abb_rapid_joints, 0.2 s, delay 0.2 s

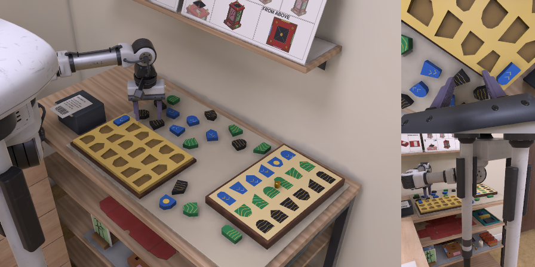R joints -57 84 90 100 -84 -92 -80, 754 63 862, 0 0 -100, -61 80 0, 58. Torso joints 639. Base. Camera -192 -720 1722, 68 42 -61, 53 -85 1
MoveAbsJ [-56.8,83.7,89.6,99.5,-83.9,-91.6,-79.9], vmax, fine, tool0;
g_MoveTo 57.9;
Set_torso [638.7];
Set_base [0.0,0.0,0.0];

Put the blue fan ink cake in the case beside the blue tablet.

MoveAbsJ [-45.4,84.2,90.5,92.9,-84.1,-90.1,-48.9], vmax, fine, tool0;
Set_base [-0.2,0.0,0.0];
